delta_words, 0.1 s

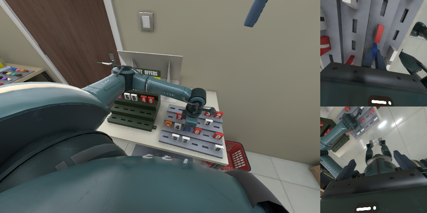R 158 16 126, 0 100 0, 80 0 -60, 110. L 146 487 304, 1 100 0, -27 0 -96, 11. Base. Head 37 47. Camera 555, 0 73 68, 100 0 0

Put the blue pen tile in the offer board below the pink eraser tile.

L left 1 up 20 away 1 tipaway 0 close 11 B500500500 E499499
